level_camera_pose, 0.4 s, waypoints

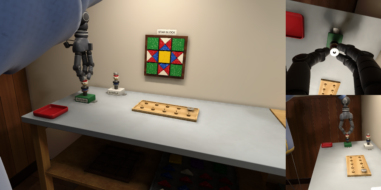R -277 203 900, 0 100 -1, 20 1 98, 16, tips 0 -20 177, 15 19 179, -15 19 178. Camera 331, 1 31 95, 100 -3 0
R431551475500600499520501598016t500500500i500500500m500500500

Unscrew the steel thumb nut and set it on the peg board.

R431551475499600500474500597000t500523490i500483493m500484493
